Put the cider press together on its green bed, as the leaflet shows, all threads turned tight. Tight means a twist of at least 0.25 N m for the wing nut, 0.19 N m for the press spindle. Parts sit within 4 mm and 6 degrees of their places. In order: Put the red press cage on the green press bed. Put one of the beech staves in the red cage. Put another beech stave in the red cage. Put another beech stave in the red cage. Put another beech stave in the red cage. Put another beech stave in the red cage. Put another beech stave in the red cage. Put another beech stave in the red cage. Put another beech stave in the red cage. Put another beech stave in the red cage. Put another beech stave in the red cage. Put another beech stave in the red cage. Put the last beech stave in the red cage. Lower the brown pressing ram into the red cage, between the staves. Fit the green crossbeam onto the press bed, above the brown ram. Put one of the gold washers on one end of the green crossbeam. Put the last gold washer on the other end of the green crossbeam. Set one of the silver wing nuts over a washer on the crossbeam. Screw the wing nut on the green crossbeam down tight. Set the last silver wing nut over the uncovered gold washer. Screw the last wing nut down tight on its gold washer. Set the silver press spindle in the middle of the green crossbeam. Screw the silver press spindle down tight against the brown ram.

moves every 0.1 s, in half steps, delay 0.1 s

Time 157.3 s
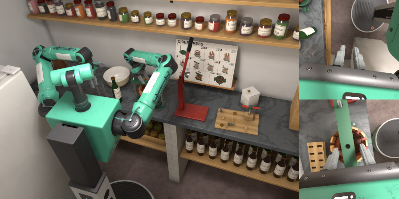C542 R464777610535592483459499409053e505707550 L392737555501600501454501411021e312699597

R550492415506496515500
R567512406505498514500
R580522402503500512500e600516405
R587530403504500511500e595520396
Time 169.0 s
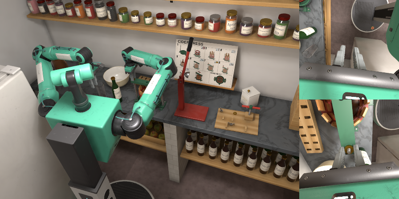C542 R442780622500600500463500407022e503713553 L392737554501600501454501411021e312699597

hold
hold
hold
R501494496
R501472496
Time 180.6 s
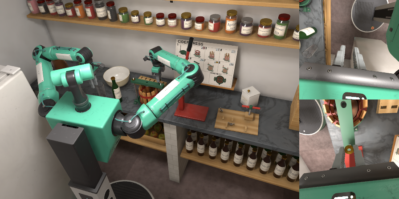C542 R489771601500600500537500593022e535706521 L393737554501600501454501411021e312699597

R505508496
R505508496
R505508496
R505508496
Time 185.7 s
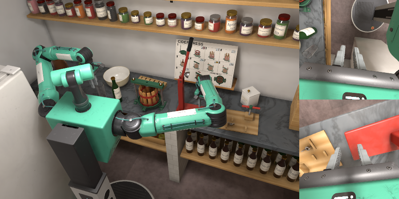C542 R561805560500600498411501546041e556729470 L393737554500600501454501411021e312699597

R600554544503466500500e492514580
R595550547503468500500
R582538545504472498500
R560526536504480498500
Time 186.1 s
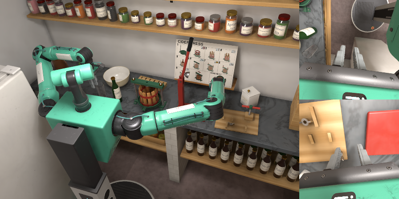C542 R583817568499600498403500523041e555732485 L393737554500600501454501411021e311699597

R537514524504488498500
R515504514
hold
hold
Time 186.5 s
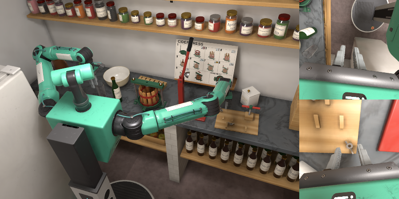C542 R592821573500600500401500513041e553736494 L393737554500600501454501411021e311699597

hold
hold
hold
R496496499
hold
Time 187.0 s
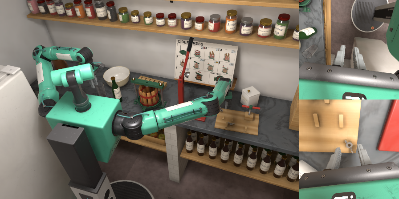C542 R592821573500600500401500513041e553736494 L393737554500600501454501411021e311699597

R497496500
hold
hold
R497516498
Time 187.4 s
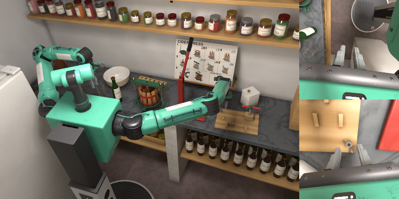C542 R592821574500600500401500513041e552736494 L393737554500600501454501411021e311699597

R498532496
R498536496
R498528499
R496516499
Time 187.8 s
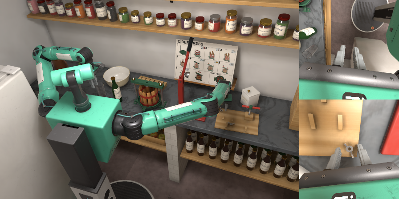C542 R592828573500600500401500513041e552739495 L393737554500600501454501411021e311699597

hold
hold
R498496499500500500460
R498496499500500500460
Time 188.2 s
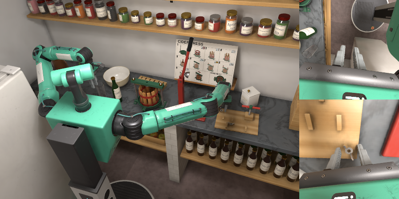C542 R592829573500600500401500513040e552740496 L393737554500600501454501411021e311699597

R498496499500500500471
R497496498
hold
hold
hold
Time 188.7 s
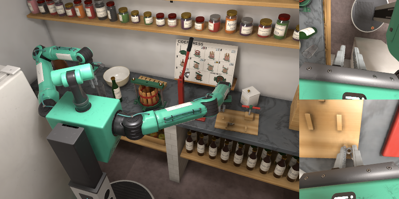C542 R592829573500600500401500513017e552740496 L393737554500600501454501411021e311699597

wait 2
R498474499
R495448496500498500500
R481426485502492501500
R463416469504486501500
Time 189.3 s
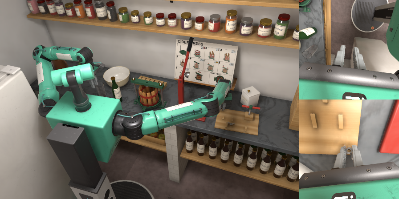C542 R592823573500600500401500512017e552738494 L393737554500600501454501411021e312699597

R450406454504480501500
R441402445503476502500e511464410
R435402440503470502500
R431404439503466502500
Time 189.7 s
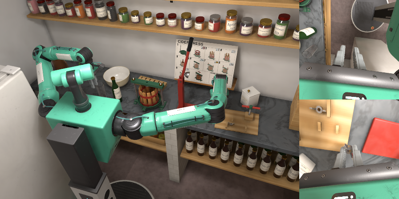C542 R581804564499600504400500496017e555730476 L393737554500600501454501411021e311699597

R425408440502462501500
R419414441500458500500
R409422448500452500500
R398430459498450499500
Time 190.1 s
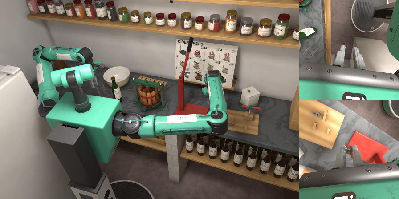C542 R566786552499600505405501468017e555730458 L393737554500600501454501411021e311700597

R386442478498450499500
R378456497497450498500
R375468518497454498500e503468542
R375478535496458499500
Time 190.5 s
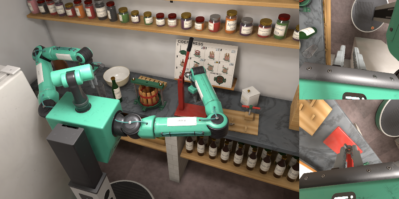C542 R543775549500600504422502437017e555730454 L393737554500600501454501411021e311700597

R378484547497464500500
R381490557497468500500
R384490562497472500500e488456611
R386492566500474500500e478454617
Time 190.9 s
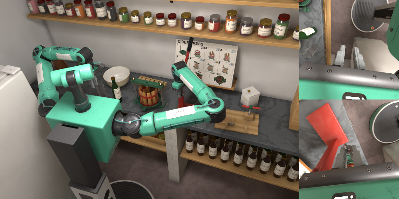C542 R518772559500600502441501420017e555721470 L393737554500600501454501411021e312700597

R390494572500478500500e470460621
R392496576500480500500e462464622
R393498577499482502500
R396498579500482500500
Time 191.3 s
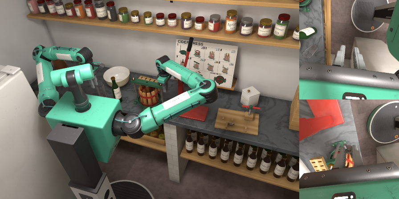C542 R496771575500600501454501411017e549712495 L393737554500600501454501411021e312699597

R398498580500484500500
R398498580502486501500e433488610
R400498582502486501500e424488606
R401496583502486501500e416492602
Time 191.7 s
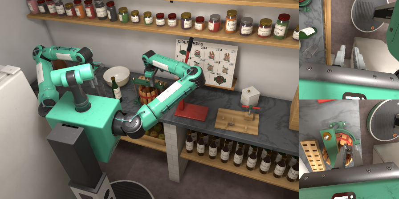C542 R475771592500600500464500407017e537709519 L393737554500600501454501411021e312699597

R403496584500488500500
R404498585500490500500
R411500580502490501500
R420498575502492501500
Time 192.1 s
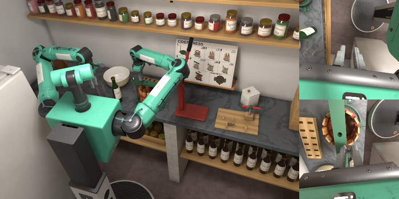C542 R455771610500600499472499404017e519708540 L392737554500600501454501411021e312699597

R439496557502494501500
R458496538503496500500
R481498518
R495498504
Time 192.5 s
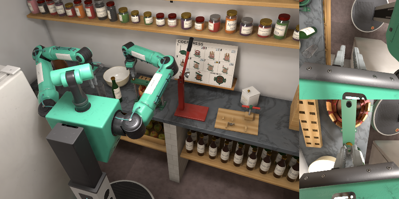C542 R444771622500600499476500403017e505710551 L392737554501600501454501411021e312699597

hold
hold
R501498498
hold
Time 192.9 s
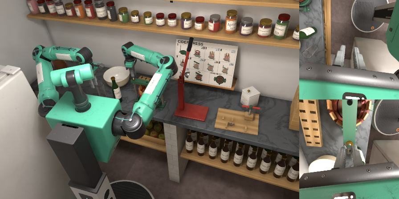C542 R444771622500600500476500403017e504710551 L392737554501600501454501411021e312699597

R501500498
R504500498
hold
hold
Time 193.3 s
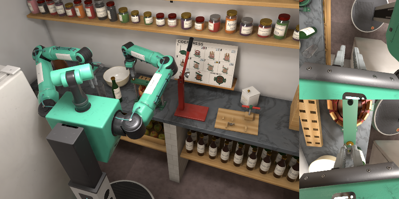C542 R444771622500600500477500403017e504710551 L392737554501600501454501411021e312699597

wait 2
R498502496
R495506496500502500500
R494508498500504500500
R494508498500504500500
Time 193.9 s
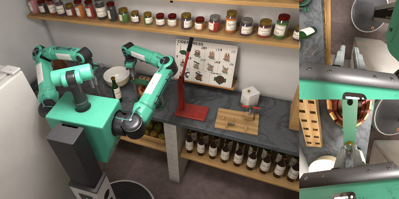C542 R443772622500600500476500403017e504711551 L392737554501600501454501411021e312699597

R495508496500504500500
R497508498
R500508497
R500510497
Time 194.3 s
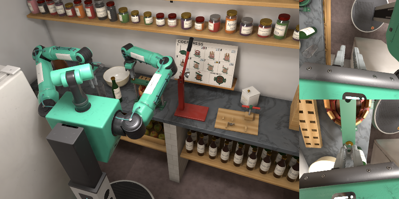C542 R442774622500600500473500404017e503712552 L392737554501600501454501411021e312699597

R501510496
R500510497
R500510497e496500502
R500508497e496500502
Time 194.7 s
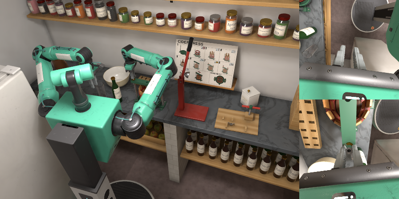C542 R442776622500600500473500404017e503713552 L392737554501600501454501411021e312699597

hold
hold
R500500497500500500517
hold
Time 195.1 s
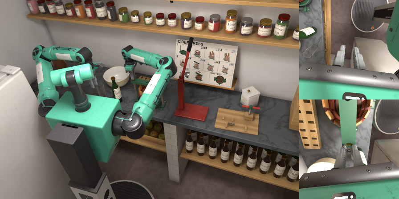C542 R442778622500600500473500404017e503712552 L392737554501600501454501411021e312699597

hold
hold
R502498497500500500526
R502494494
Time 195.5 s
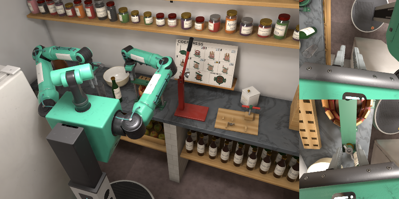C542 R442778622500600500473500404044e503712553 L392737554501600501454501411021e312699597

R500488490
R497482485
R496480482
R509482475502502501500
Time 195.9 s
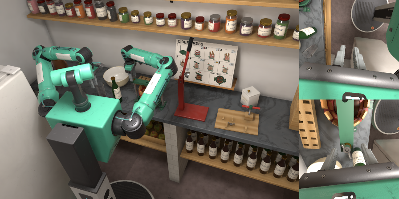C542 R442776620500600499473500404060e504711552 L392737554501600501454501411021e312699597

R529490462502506501500
R523496447500510500500
R495498438500510500500
R458498453500510500500
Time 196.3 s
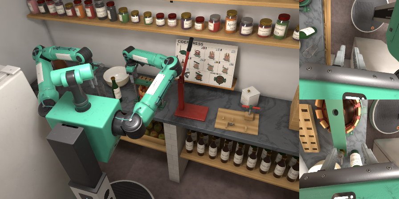C542 R445774612500600500469500405060e510709547 L393737554501600501454501411021e312699597

R432498483497510500500
R433498522497508500500
R455500556499508502500
R497500563500508500500
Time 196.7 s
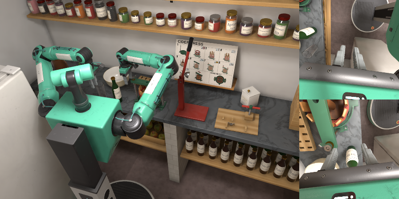C542 R434774612500600500462500407059e505708550 L392737554501600501454501411021e312699597

R539500548500510500500
R563500513502510501500e528502486
R565500477502510501500e550494471
R540498448503510500500e547488468
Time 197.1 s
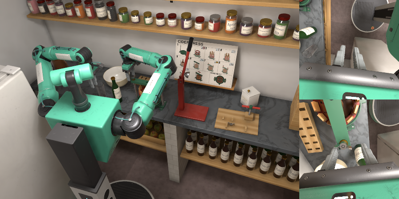C542 R441774619499600499456499410060e503710552 L392737555501600501454501411021e312699597

R501498430501510498500
R460498447500508500500
R434498477498508499500
R434498517498508499500
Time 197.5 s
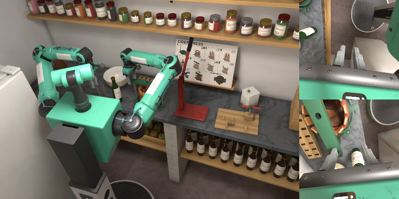C542 R441775609499600501451500413060e509707547 L393737554500600501454501411021e312699597

R451500551
R491500561
R535500552
R564498521
